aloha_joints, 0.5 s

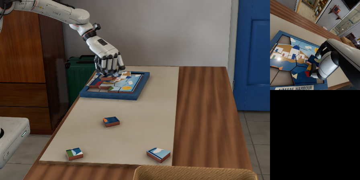R joints -57 19 96 -64 77 78, 502 417 76, 1 -1 -100, 91 -42 1, 21, tips 24 38 155, 24 95 156, 9 64 89, -14 61 80, -31 59 72. Torso joints 385. Base. Camera 857 -1289 697, -13 92 -37, 99 13 -3
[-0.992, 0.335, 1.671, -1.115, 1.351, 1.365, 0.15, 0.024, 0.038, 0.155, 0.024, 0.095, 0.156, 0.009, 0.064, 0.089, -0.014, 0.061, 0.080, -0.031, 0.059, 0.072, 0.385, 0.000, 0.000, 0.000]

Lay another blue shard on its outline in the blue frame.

[-1.123, 0.399, 1.601, -1.072, 1.223, 1.270, 0.04, 0.025, 0.052, 0.150, 0.026, 0.083, 0.150, 0.009, 0.064, 0.089, -0.014, 0.062, 0.079, -0.031, 0.059, 0.072, 0.385, 0.000, 0.000, 0.000]
